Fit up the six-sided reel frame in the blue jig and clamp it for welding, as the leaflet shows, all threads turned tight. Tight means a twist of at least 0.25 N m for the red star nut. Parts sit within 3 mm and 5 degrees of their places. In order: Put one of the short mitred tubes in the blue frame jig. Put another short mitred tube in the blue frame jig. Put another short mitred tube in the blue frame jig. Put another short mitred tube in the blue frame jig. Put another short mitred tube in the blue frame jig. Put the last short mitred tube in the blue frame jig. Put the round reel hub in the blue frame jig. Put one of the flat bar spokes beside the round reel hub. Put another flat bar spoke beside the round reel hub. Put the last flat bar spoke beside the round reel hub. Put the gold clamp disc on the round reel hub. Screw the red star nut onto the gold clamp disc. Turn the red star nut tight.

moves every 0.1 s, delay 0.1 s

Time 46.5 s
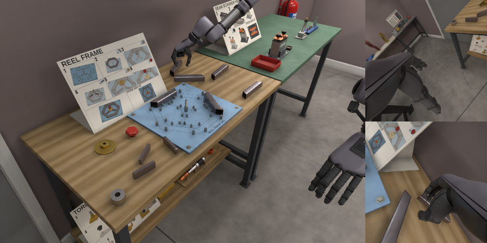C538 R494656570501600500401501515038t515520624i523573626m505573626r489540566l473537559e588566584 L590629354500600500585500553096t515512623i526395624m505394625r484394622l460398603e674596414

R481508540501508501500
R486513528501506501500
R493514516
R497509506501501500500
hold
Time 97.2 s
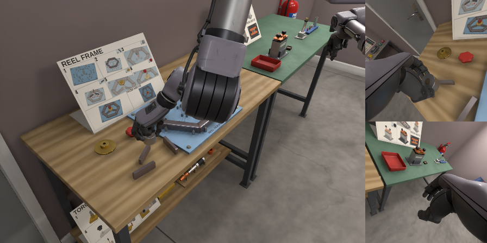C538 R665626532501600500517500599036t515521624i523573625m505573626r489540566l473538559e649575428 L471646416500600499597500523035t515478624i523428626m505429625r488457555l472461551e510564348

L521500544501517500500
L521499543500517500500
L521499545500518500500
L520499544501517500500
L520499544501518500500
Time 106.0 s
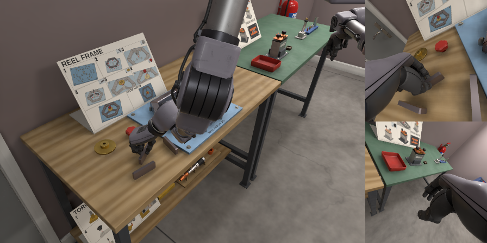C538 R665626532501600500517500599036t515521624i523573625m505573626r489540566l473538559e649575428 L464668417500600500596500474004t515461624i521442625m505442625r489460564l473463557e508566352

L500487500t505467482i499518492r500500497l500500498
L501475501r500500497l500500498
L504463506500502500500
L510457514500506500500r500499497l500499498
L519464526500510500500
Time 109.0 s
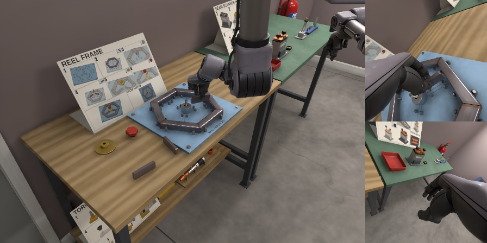C538 R665626532501600500517500599036t515521624i523573625m505573626r489540566l473538559e649575428 L517656489498600502535503406004t515461624i521442625m505442625r488457556l472460551e539579392

L501510499
L499510501
L499510501
L500510500
L501509500
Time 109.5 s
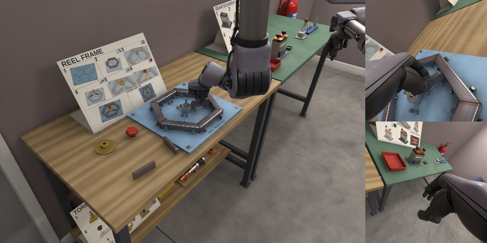C538 R665626532501600500517500599036t515521624i523573625m505573626r489540566l473538559e649575428 L517662489497600504535505406004t515461624i521442625m505442625r488457556l472460551e538579392

L500507500
L500505500t504475489i499514494m500514493
L500504500t501491497i500505498m500505498
Lt500501500i500499500m500499500
hold
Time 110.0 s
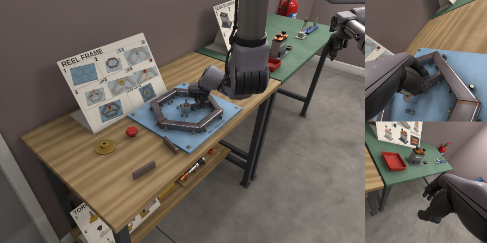C538 R665626532501600500517500599036t515521624i523573625m505573626r489540566l473538559e649575428 L517665489497600504534505406005t515462624i521442625m505442625r488457556l472460551e537579394

Li500499500m500499500
Lt500500499i500499500m500499500
Lt500502500i500497500m500497500
Lt500503500i500497500m500497500
hold
L499493500t500504500i500498500m500498500r500502504l500501503
L499479499500501500500i500499500m500499500r500501505l501502505
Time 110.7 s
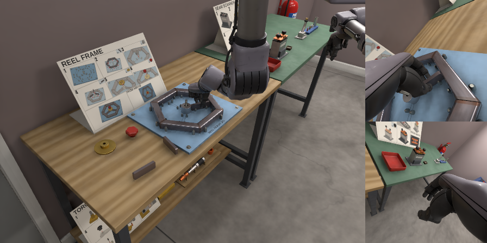C538 R665626532501600500517500599036t515521624i523573625m505573626r489540566l473538559e649575428 L517665489497600504535505406013t515466624i522437625m505437625r488457556l472460551e537580394

L496471492500505500500t500503500r500501505l501502506
L491470483499510500500r500501506
L487475476498514500500l500500503
L485485473498517500500r500501504l500500502
L484494470498519500500
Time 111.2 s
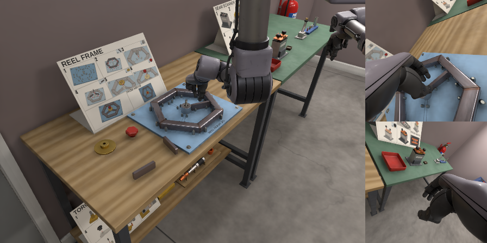C538 R665626532500600500517500599036t515521624i523573625m505573626r489540566l473538559e650575428 L514653484498600504525504403018t515469624i522436625m505437625r489459563l473462557e535579382

L484499469498519500500
L484500470499519500500
L483500469499520499500
L483500469498519499500
L483500470498519499500
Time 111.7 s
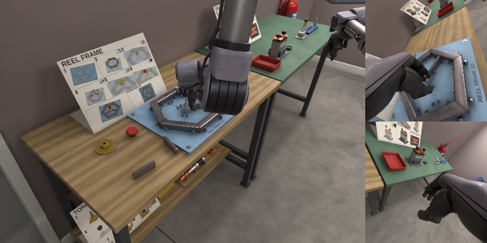C538 R665626532500600500517500599036t515521624i523573625m505573626r489540566l473538559e650575428 L506650465498600502485502401018t515469624i522436625m505437625r489460566l473462559e517574367

L483500470499518499500
L482500469499519499500
L483501469499519499500
L483501470499519500500
L482501469500518500500
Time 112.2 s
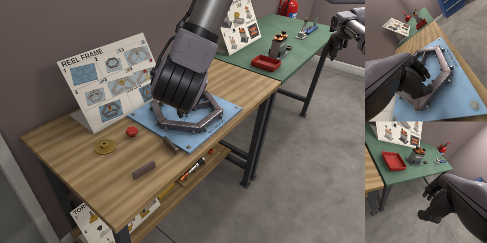C538 R665626532500600500517500599036t515521624i523573625m505573626r489540566l473538559e649575428 L497650448499600500451500413018t515469624i522436625m505437625r489460566l473462559e494563358

L482502470500518499500
L483508470499518499500
L485515473499516500500
L488521479500513500500
L493524488500508500500
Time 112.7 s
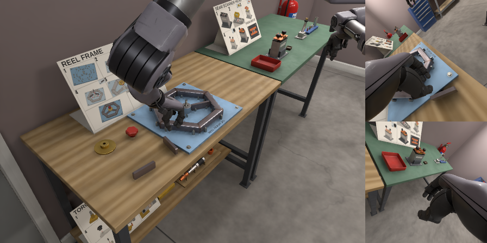C538 R665626532500600500517500599036t515521624i523573625m505573626r489540566l473538559e649575428 L489652433500600500426500432018t515469624i522436625m505437625r489460566l473462559e479553357

L497521495499504500500
L499512498
hold
hold
hold
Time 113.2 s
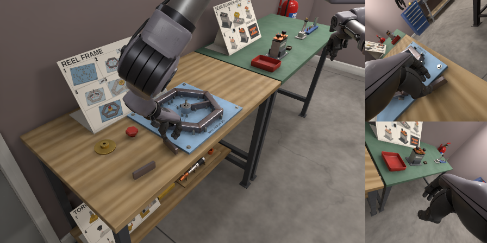C538 R665626532501600500517500599036t515521624i523573625m505573626r489540566l473538559e649575428 L487662428500600500420500441018t515469624i522436625m505437625r489460566l473462559e482557361

L499505500
L499509500
L500510500
L500510500i500501500m500501500
L500509500t500496500i500504500m500505500
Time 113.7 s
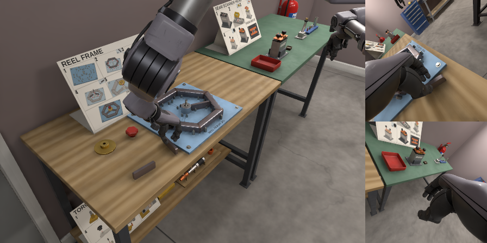C538 R665626532501600500517500599036t515521624i523573625m505573626r489540566l473538559e649575428 L486665428500600500420499441018t515469624i522436625m505437625r489460566l473462559e484559362

L500506500
L500503500i500505500m500505500
L500501500t500497500i500505500m500505500
Lt500497500i500505500m500505500
Lt500501500i500505500m500499500
